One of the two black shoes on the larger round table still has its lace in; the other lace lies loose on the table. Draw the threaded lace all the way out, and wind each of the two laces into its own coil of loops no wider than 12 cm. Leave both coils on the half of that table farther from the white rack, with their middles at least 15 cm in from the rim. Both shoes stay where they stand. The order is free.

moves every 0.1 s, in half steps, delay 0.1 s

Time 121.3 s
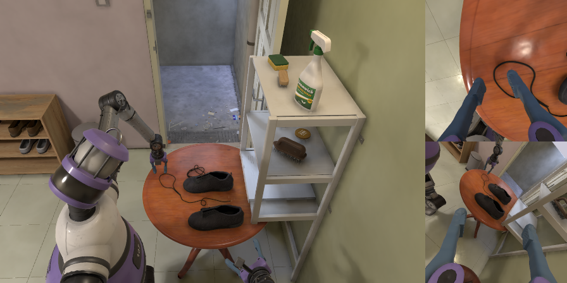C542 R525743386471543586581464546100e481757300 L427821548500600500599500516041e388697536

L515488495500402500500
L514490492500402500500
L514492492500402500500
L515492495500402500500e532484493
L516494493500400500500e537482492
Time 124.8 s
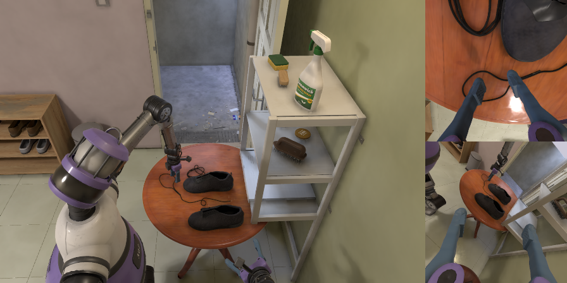C542 R525743386471543585581464546100e481756300 L448825536500600499555500417041e441693517

L493528496503502499500
L497524498502512501505
L496514502500548500500
L492504505498584499500
L489498503500602500500
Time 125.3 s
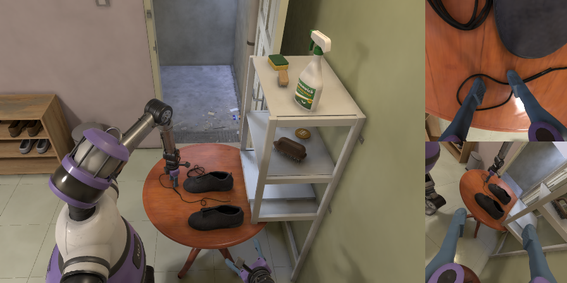C542 R525743386471543585581464546100e481756300 L447830536500600500540500409042e440697520

L489500503500606500500
L492500502500606500500
L492500502500604500500
L493500500500604500500
L496500500500606500500
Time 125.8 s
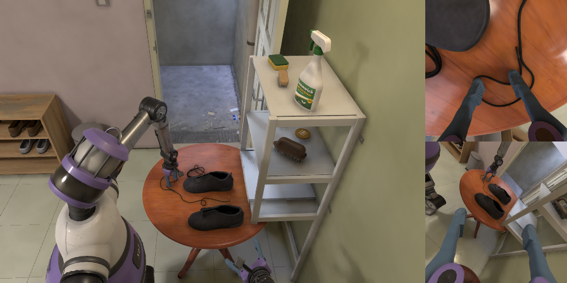C542 R525743386471543586581464546100e481756300 L444830537500600500445500416046e434697524

L498500499500606500500
L499500497500604500500e476502514
L498500496500604500500
L497500498500606500500
L495500497500606500500
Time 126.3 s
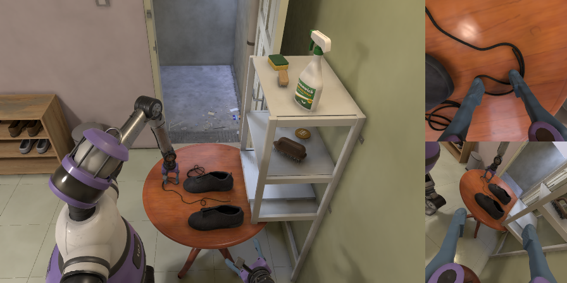C542 R525743386471543585581464546100e481756300 L443830536500600500400500502046e428697527

L494500494500604500500
L493500491500604500500
L494500490500606500500
L493500489500606500500
L490500489500604500500
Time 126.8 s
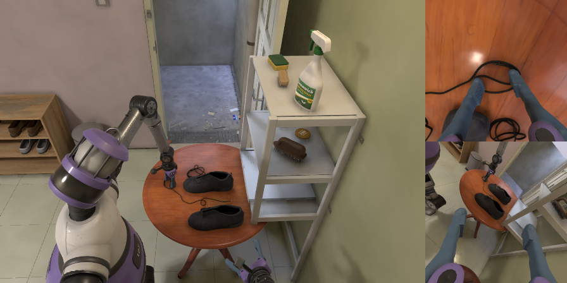C542 R525743386471543586581464546100e481756300 L442830535500600500449500586046e422697530

L492500490500604500500
L492502490500604500500
L493500489500606500500
L490500489500606500500
L492502490500606500500
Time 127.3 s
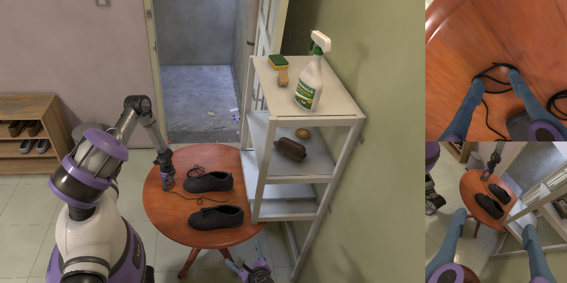C542 R525743386471543586581464546100e481756300 L439830532500600500546500589046e415699533

L493502489499604502500
L492500490499604502500e506496497
L492500490500606500500e513494494
L491500488500606500500e509496496
L491500488500606500500e495500501
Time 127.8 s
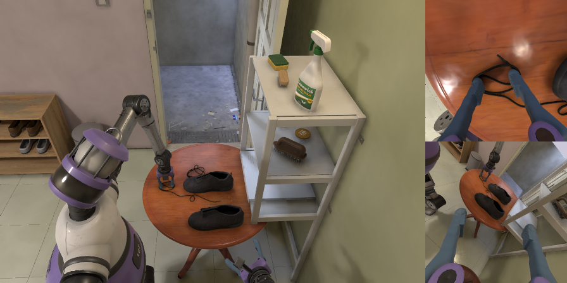C542 R525743386471543585581464546100e481756300 L437830528500600500600500499046e415698533

L492502490500606500500e503498499
L492502490500606500500e503498499
L492500490500606500500e513496494
L492500490500604500500e534490485
L495500492500606500500
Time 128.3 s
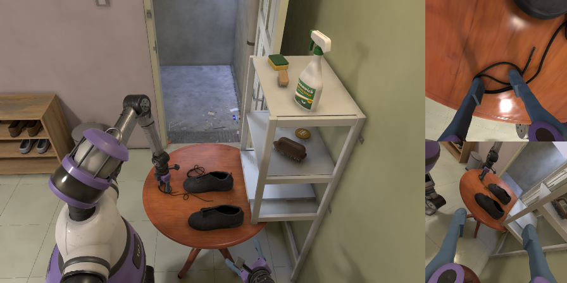C542 R525743386471543585581464546100e481756300 L435830526500600500552500415046e418697531

L497500494500598500500
L498502496500560500500
L500500500500520500500
hold
hold
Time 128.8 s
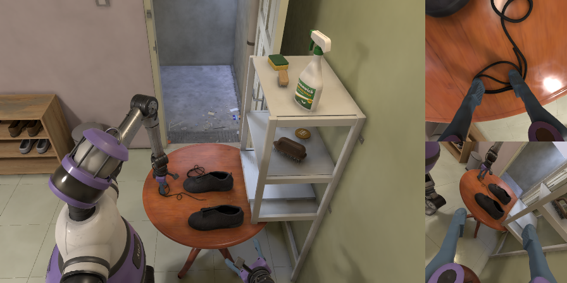C542 R525743386471543585581464546100e481756300 L434830525500600500497500400046e425695528

L500500500500486500490
L500500500500474500490
L500502500500480500490
L500498500500494500494
L500482500
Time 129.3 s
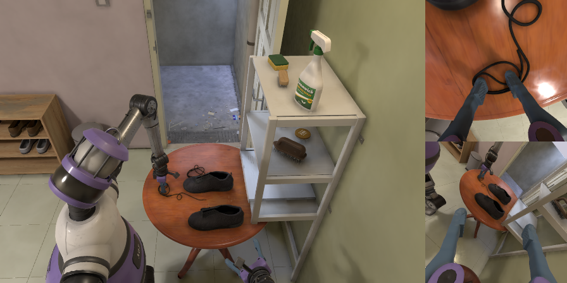C542 R525743386471543586581464546100e481756300 L434830525500600500509500400034e423696529

L502466501
L508456502
L513454501
L518454501e568458428
L516458500e531462451
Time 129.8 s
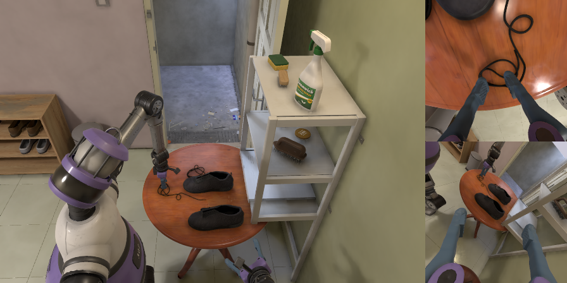C542 R525743386471543585581464546100e481756300 L436820525500600500509500400030e437684515

L507474500e509476477
Le501492494
L500500500
hold
hold
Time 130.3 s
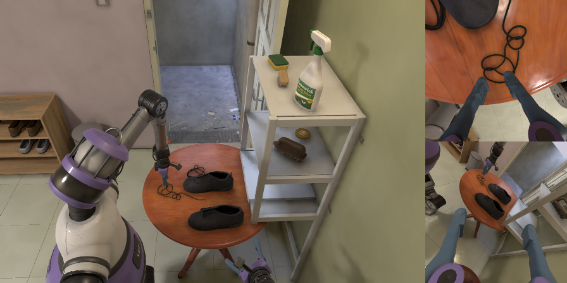C542 R525743386471543585581464546100e481757300 L438815525500600500509500400030e438681512

hold
hold
hold
hold
hold
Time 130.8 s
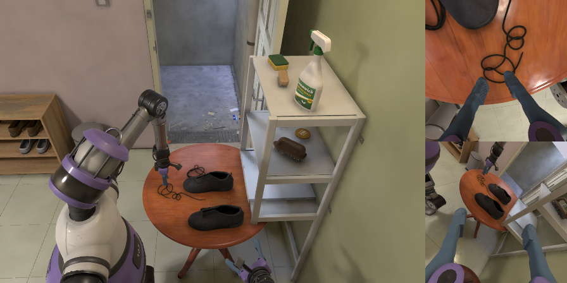C542 R525743386471543585581464546100e482756300 L438815525500600500509500400030e438681512

hold
hold
hold
hold
hold
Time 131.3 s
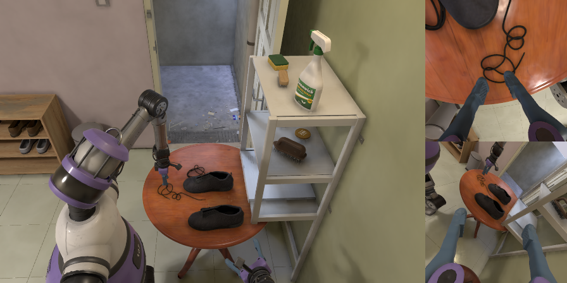C542 R525743386471543586581464546100e482756300 L438815525500600500509500400030e438681512

hold
L502502501500498500500
L502502504501496498500
L505504508504496498500
L507506509506492494500
